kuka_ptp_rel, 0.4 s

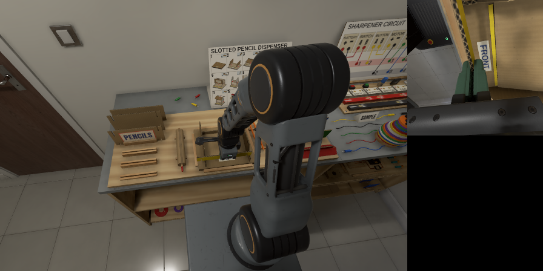R joints -4 19 138 1 22 -86, 359 22 100, 1 1 -100, 100 -1 1, 3. Torso joints 586. Base. Head -8 55. Camera 11 156 753, 57 -8 -82, -14 -99 0

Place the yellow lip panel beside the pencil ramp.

PTP_REL {A1 2.77, A2 1.20, A3 0.06, A4 0.11, A5 -1.27, A6 -2.87}
GRIP(0.0)
